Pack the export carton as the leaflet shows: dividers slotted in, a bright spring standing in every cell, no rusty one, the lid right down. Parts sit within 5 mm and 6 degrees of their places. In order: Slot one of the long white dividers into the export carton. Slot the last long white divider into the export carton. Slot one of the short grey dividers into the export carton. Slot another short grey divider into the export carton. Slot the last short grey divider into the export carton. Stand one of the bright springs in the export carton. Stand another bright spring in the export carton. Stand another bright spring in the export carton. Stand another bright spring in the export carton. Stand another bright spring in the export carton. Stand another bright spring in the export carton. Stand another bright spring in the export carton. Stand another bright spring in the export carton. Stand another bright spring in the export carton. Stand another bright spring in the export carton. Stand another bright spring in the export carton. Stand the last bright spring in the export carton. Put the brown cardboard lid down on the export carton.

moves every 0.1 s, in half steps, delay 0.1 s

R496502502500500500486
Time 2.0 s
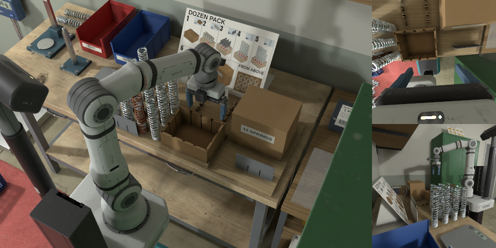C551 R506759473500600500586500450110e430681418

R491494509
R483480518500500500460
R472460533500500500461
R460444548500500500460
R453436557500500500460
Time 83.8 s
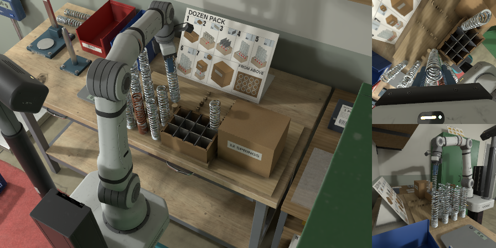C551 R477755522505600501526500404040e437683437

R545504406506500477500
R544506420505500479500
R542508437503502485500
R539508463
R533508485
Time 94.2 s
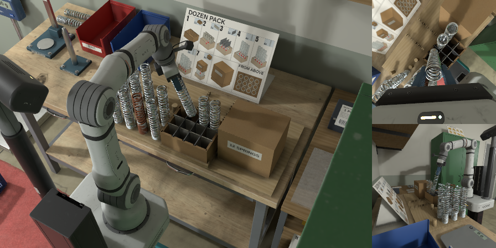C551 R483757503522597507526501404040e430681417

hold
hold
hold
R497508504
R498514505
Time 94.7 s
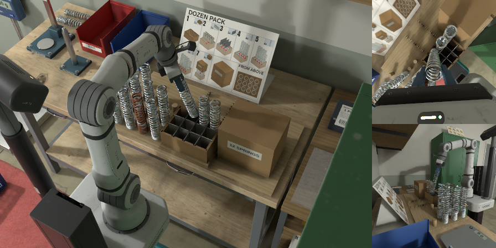C551 R485757503523597506526500404040e430681418

R497516504
R496514502
R491512500
R486508499
R483504498
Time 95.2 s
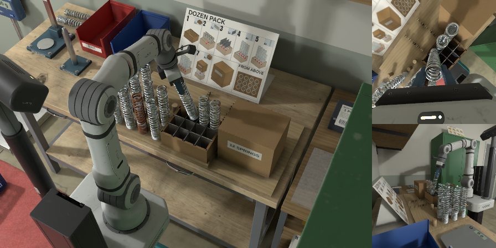C551 R484761503523597506526500404040e431681419

R486502499
R496500502497500504500
R506500506498500508500
R515502508496500514500
R520502508497500515500
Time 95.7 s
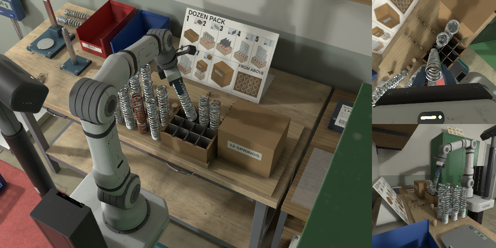C551 R484761503519598505526500404040e431681419

R518504509496500514500
R515508508496500509500
R514514506498500508500
R514520506498500508500
R514528506498500508500
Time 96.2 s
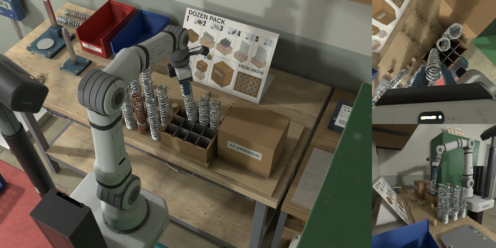C551 R489764504507600502526500404040e435682427

R514538506498502508500
R512544505497500506500
R507550505497500504500
R502548504499500503500
R501542502
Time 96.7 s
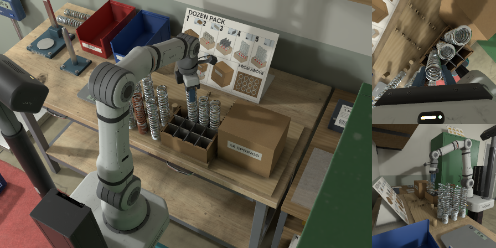C551 R493775505501600500526500403040e440683434

R499528503
R497520504500500500510
R497510504500500500507
R498506501
hold
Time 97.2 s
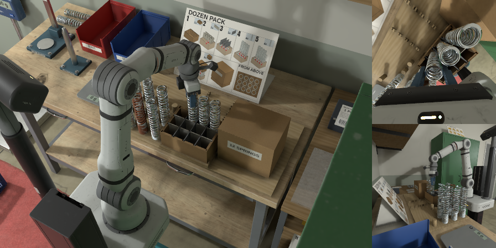C551 R493781505500600500526500403047e442684437

hold
hold
hold
hold
hold
R496482502
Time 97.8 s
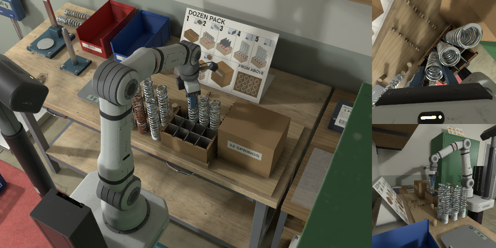C551 R493781505500600500526500403047e442684437

R496460502
R493432504
R482420509500500500503
R453440527
R422474546498500501505
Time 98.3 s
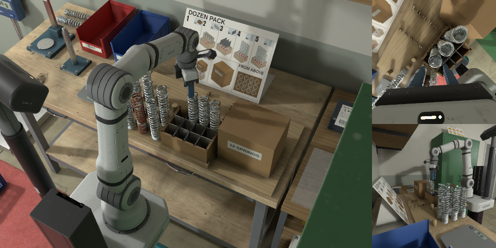C551 R491766506500600501526500403047e439683433

R408504558
R408520562
R412522569
R417518578500500500504
R422514584
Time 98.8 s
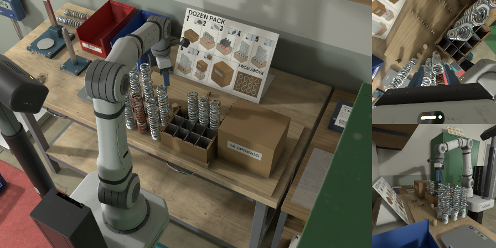C551 R468767522500600499526499403055e437684438

R426510587
R432506586
R439504582
R455504565503500501500
R469502544503500501503
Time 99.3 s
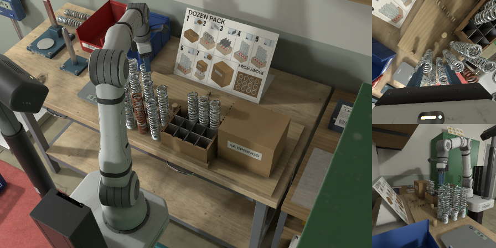C551 R450768545501600499526499403056e435689456

R483500520
hold
hold
hold
hold
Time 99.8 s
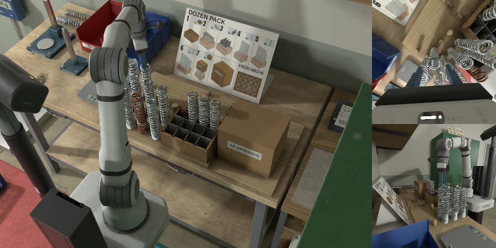C551 R448768548500600500526500403059e434691460

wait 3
R499518503
R499536503
R499550503
R496554502
R496548502
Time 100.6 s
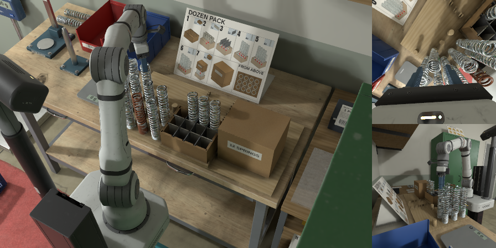C551 R448774548500600500526500403059e434691462

R498536501500500500474
R499520503
R498510501
hold
hold
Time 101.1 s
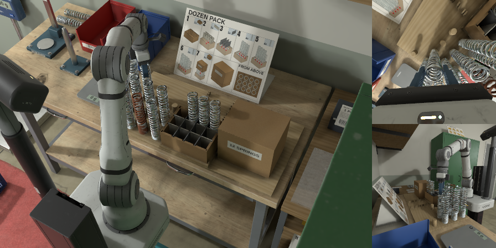C551 R448782548500600500526500403042e435692464

hold
hold
R497502504500500500492
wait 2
R498502501
R498494501
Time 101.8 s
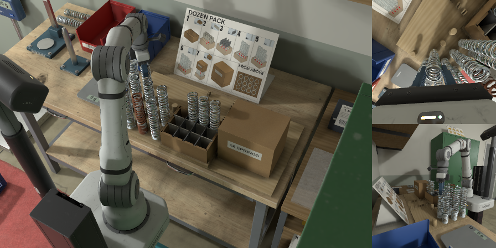C551 R448782548500600500526500403040e435693464

R498476501
R500450500
R502424499
R522422491500500496500
R557440475502500490500
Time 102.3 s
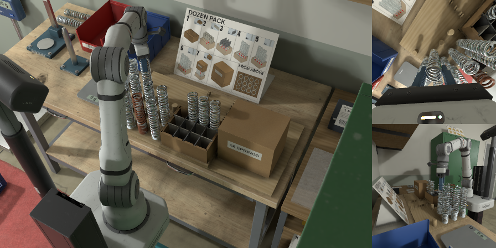C551 R448772548500600500526500403040e434691461

R580456458505500488500
R583462447504500486500
R574460438503500485500
R564460432503500485500
R546462421504500486500
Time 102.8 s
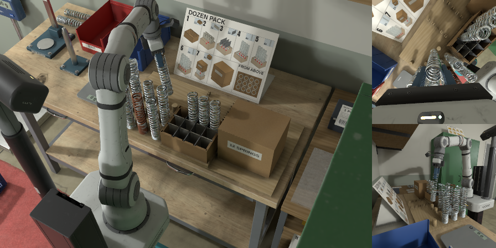C551 R467759536511599503526500403040e437686447

R527464411504500486500
R511476410502500487500
R503500415502500490500
R498522436501500493500
R496532466
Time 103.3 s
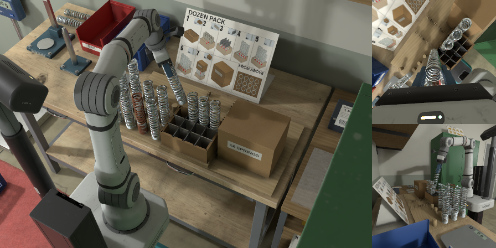C551 R475752513522597506526500403040e432681424

R495526491
R498514501
hold
R496500502
hold
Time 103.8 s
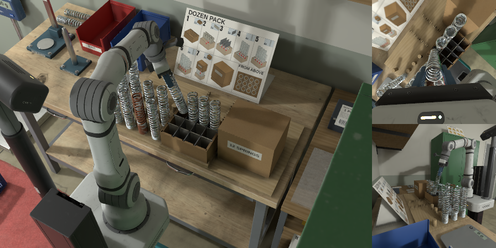C551 R475757508523597506526500403040e431681420

R497504504
R497510504
R497514504
R497514504
R494512501
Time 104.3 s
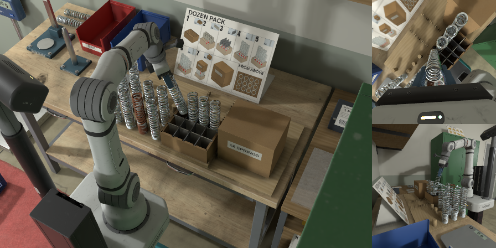C551 R475759509523597506526500403040e431681421

R490510498
R485506497
R483502498
R491500500500500500500
R502500504498500505500
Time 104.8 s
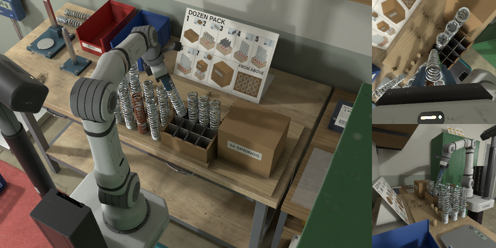C551 R473761508523597506526500403040e431681420

R511502508497500511500
R518502509496500514500
R520504508498500513500
R517506507499500512500
R514510506498500510500
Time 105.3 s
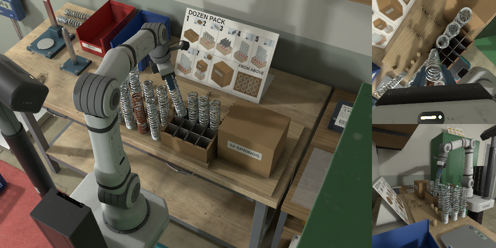C551 R477762509514599504526500403040e433682425

R514516509496500509500
R515526508496500509500
R514534506498500508500
R514540504497500506500
R509546504498500505500
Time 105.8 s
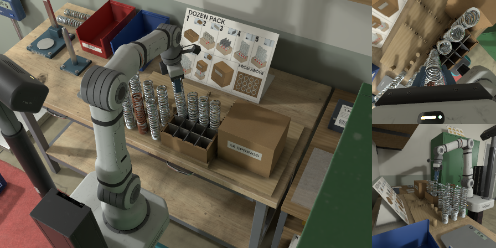C551 R481767510504600502526500403040e436682431

R505550504498500505500
R502546504
R499536503
R498524501
R498514501500500500510
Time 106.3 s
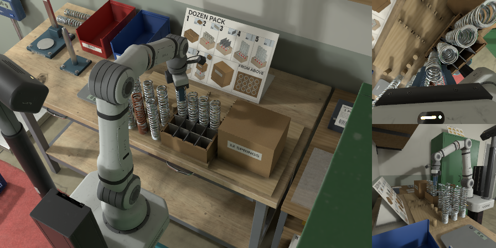C551 R483779511500600500526500403040e440684437

R499508503500500500507
hold
hold
hold
hold
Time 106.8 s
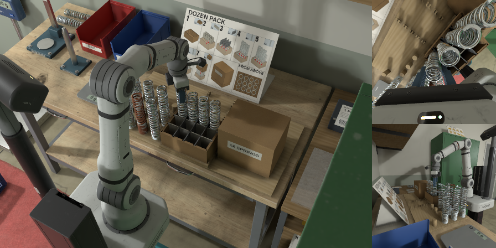C551 R483781511500600500526500403040e440684438

hold
R496502500
hold
hold
hold
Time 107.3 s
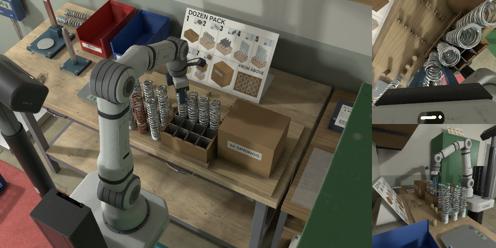C551 R483781511501600500526500403047e440684438

R496488502
R496470502
R496448502
R493434504500500500506
R470440511
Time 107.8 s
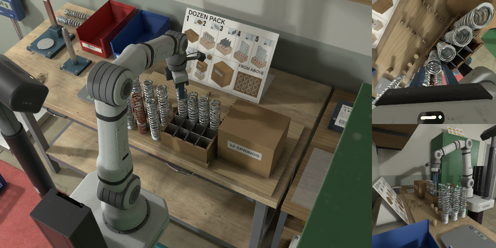C551 R483773511501600500526500403047e439683436

R444458518498500501510
R428488522
R431510523
R446518517
R464516512
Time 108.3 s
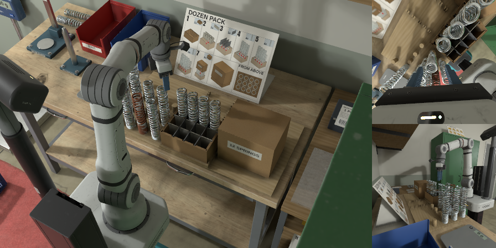C551 R468766516501600500526500403057e436683433

R481510508
R493506504
hold
hold
R496518500
R496534500
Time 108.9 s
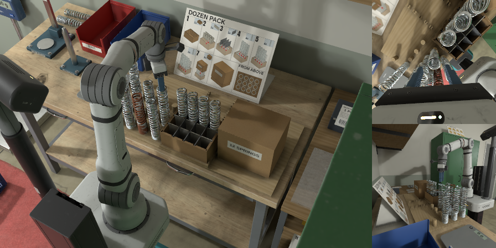C551 R465768517500600500526500403057e435683434

R496548502
R496554502
R498548501
R498536501500500500476
R498522501
